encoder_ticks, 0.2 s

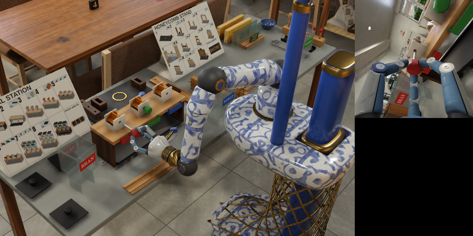R joints -76 69 8 96 -105 95 -11, 369 452 183, 100 4 4, 3 9 -100, 27, tips 0 -21 145, 19 11 145, -19 11 145. Torso joints 586. Base. Camera -670 1358 1342, 53 -58 -62, -73 -68 1
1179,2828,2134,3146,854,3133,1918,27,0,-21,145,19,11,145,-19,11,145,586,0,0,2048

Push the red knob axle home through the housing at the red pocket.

1182,2826,2129,3151,844,3127,1921,12,0,0,135,-8,-3,128,8,-4,128,586,0,0,2048
